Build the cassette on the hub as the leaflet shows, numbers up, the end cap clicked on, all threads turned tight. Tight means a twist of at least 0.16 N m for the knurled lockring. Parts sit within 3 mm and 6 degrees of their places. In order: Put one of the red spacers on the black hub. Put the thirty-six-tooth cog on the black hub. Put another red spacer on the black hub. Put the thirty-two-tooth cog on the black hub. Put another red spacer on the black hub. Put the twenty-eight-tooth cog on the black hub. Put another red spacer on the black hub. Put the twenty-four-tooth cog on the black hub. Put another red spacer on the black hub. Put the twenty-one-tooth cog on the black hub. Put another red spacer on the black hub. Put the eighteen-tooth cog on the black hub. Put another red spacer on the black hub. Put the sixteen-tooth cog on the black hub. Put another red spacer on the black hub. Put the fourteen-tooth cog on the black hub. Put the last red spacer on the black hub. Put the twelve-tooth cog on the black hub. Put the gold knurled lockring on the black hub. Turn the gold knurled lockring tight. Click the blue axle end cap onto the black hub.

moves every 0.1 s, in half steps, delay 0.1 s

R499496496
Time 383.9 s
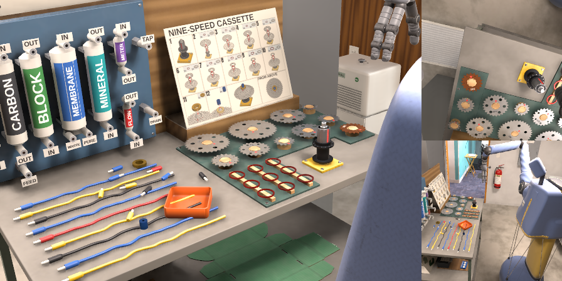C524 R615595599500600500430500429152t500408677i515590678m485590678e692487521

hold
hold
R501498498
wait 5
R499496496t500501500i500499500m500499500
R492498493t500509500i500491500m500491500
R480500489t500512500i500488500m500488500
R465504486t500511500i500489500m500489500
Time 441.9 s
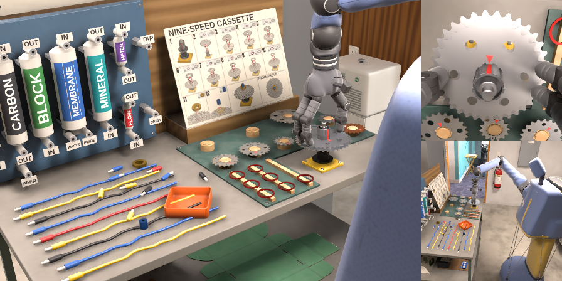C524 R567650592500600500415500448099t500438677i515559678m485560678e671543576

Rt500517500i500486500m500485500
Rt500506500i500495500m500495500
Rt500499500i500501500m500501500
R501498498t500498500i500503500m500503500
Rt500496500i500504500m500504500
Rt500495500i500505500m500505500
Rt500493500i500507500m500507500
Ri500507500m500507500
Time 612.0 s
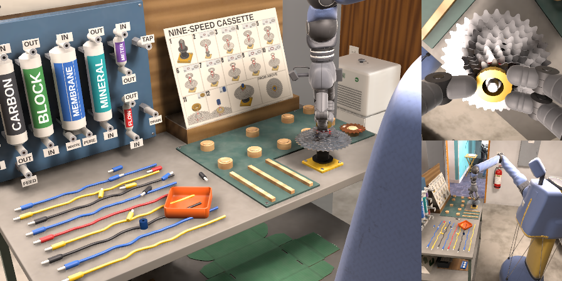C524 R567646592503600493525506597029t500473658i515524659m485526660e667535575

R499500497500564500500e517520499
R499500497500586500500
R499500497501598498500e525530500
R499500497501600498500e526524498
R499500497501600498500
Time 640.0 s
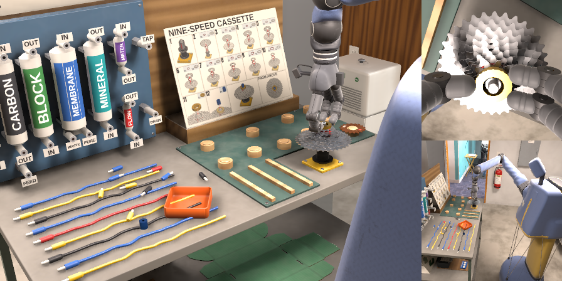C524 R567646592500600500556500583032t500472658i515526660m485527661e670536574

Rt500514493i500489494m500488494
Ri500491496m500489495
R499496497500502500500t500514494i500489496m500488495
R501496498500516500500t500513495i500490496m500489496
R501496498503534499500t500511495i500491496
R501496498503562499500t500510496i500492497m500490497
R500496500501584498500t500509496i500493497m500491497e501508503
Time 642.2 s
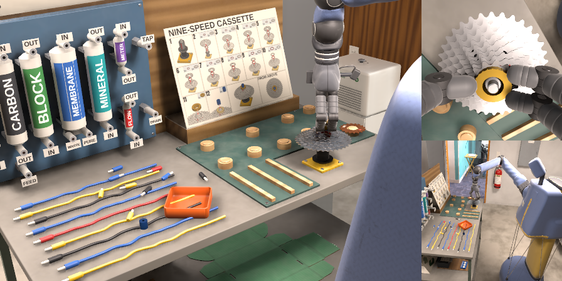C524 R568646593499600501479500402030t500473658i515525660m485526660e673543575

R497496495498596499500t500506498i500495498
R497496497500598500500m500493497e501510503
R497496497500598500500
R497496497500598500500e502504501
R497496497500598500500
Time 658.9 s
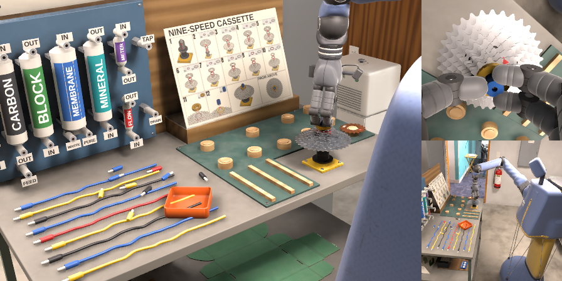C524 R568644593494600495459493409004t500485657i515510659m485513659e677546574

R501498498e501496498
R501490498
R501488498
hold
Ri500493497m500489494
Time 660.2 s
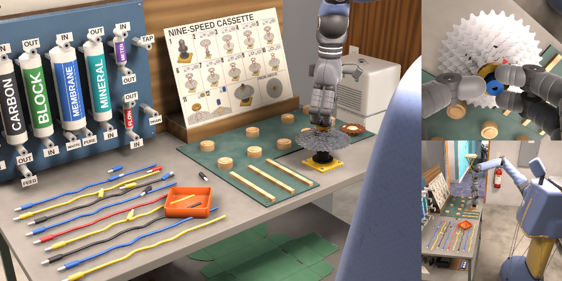C524 R568644593494600495459493409010t500482658i515513660m485516660e677545574

R499456496t500486500i500521499m500516499
R499440491t500489500i500515500m500512500
R499422479t500495500i500508500m500506500e501462485
R497412465t500498501i500501501e500436475
R496412448t500499500e501434471
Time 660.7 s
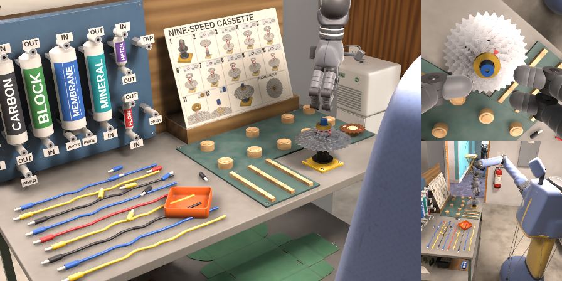C524 R568629590494600496459493409040t500468658i515531660m485531660e678540572

R496422436i500499500e502444473
R496438436t500501500i500499500e503458478
R495456444e501472485
R497472457e499486491
R497482472
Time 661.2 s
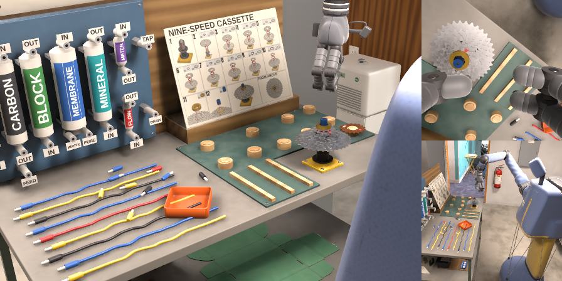C524 R566613576494600496459494409040t500468659i515531660m485531660e679526565

R499490485498500499500
hold
hold
hold
hold
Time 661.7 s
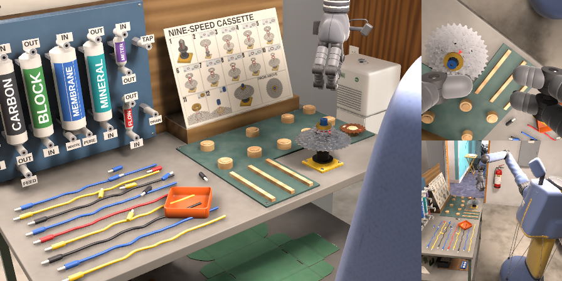C524 R566611574494600495459493409040t500468659i515531660m485531660e678524564

R499496496
hold
R499496496
hold
hold
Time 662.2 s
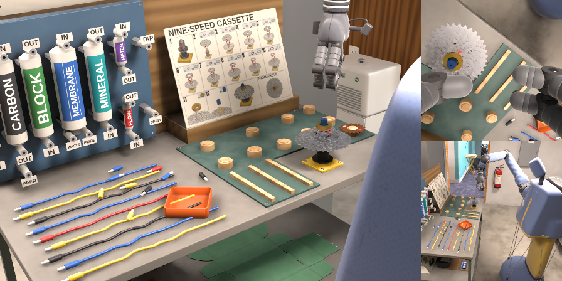C524 R566611573494600495459493409040t500468659i515531660m485531660e678524564

hold
hold
hold
hold
hold
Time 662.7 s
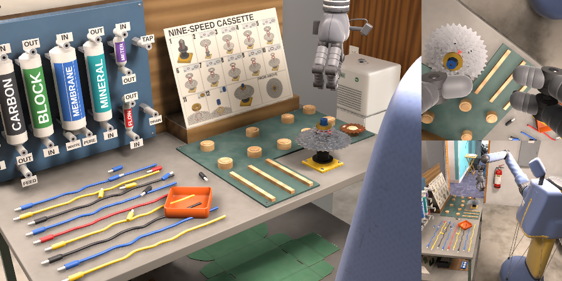C524 R566611573494600495459493409040t500468659i515531660m485531660e678524564

done
